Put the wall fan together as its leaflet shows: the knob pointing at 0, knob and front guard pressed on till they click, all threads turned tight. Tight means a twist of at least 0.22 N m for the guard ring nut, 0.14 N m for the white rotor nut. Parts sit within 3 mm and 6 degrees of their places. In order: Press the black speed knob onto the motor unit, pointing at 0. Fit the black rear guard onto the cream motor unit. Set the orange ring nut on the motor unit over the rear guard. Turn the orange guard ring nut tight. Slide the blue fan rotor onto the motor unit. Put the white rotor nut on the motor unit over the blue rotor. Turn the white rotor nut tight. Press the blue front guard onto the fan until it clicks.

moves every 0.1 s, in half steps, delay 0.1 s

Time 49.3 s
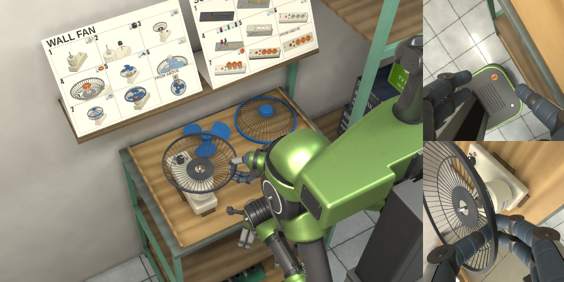C550 R509817481439575525569566470000t500496644i512507645m488506645e631825459 L517857449480598493518510598051t500535645i512466647m488466647e562807358

R502550500
R502538500
R502532500
R502524498
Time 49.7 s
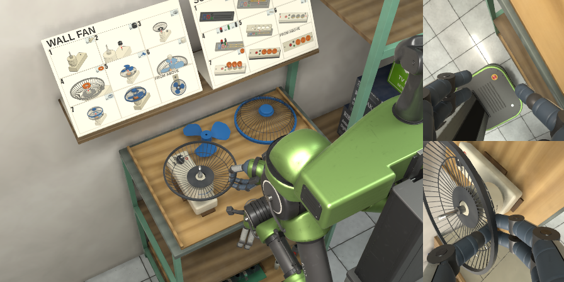C550 R509826481439575525569566470000t500496644i512507645m488506645e636825459 L517857449480598493518510598051t500535645i512466647m488466647e562807358

R502518500
hold
hold
hold
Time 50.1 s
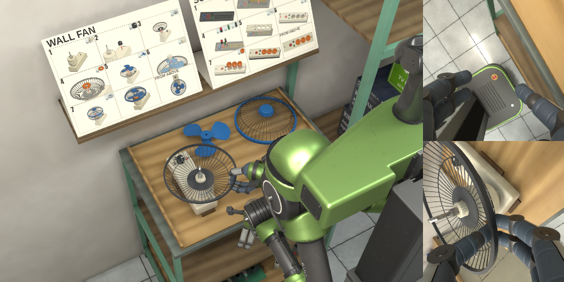C550 R509829481439575525569566470000t500496644i512507645m488506645e637825459 L517857449480598493518510598051t500535645i512466647m488466647e562807358

Rt500522487i500479488m500479488
Rt500508497i500492497m500492497
Rt500499500i500501500m500501500
Rt500498500i500502500m500502500
Rt500497499i500503500m500503500
Rt500497499i500504500m500504500
Rt500490500i500509500m500509500
hold
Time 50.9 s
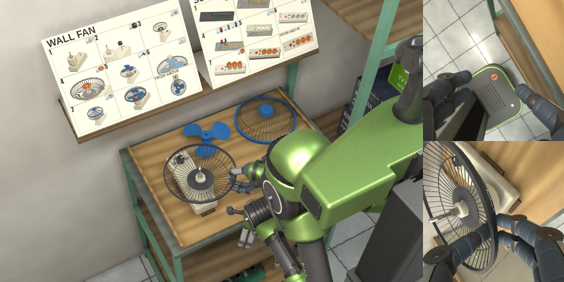C550 R509829481439575525569566470002t500491644i512511646m488510646e637825459 L517857449480598493518510598051t500535645i512466647m488466647e562807358

Rt500493501i500504500m500505500
Ri500501501m500502501
R502500498
R508492496
R516484495
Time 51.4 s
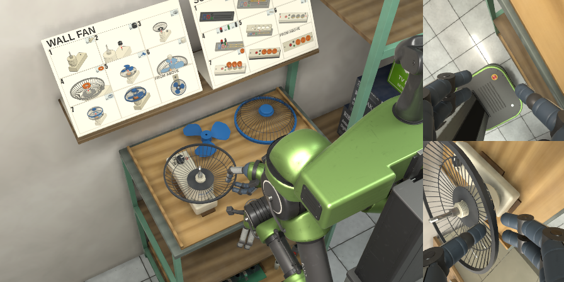C550 R509829481439575525569566470017t500483645i512517647m488517647e637825459 L517857449480598493518510598051t500535645i512466647m488466647e562807358

R530470496498502500500
R544464501494506498500
R559474521486516495500
R567492546478528491500t500495501i500504500m500504500
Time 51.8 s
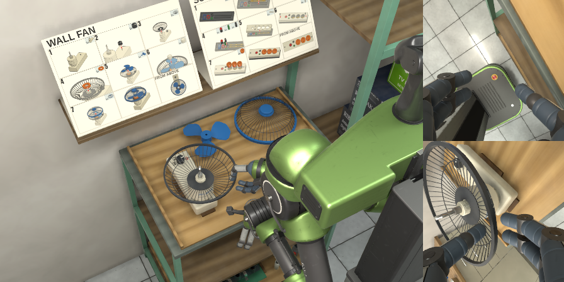C550 R513825480439575525569566469017t500483645i512517647m488517647e639825459 L517857449480598493518510598051t500535645i512466647m488466647e562807358

R572516574471540486500t500487501i500513500m500512500
R575534592465548484500t500479500i500521500m500520500
R578546603463554482500t500481500i500519500m500519500 L500500500
R582552609463558482500
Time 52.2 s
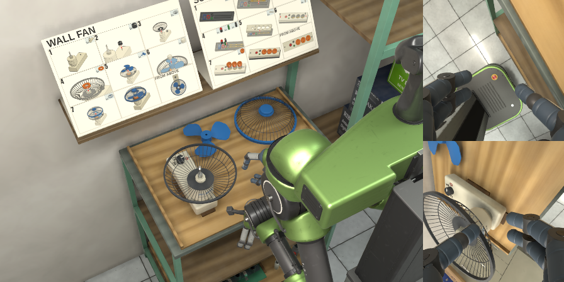C550 R525826491449583524564555446038t500471646i512527647m488527647e642825458 L517857449480598493518510598051t500535645i512466647m488466647e562807358

R584554611465562482500
R588556611467564482500
R590556611469566482500
R592556611469566480500
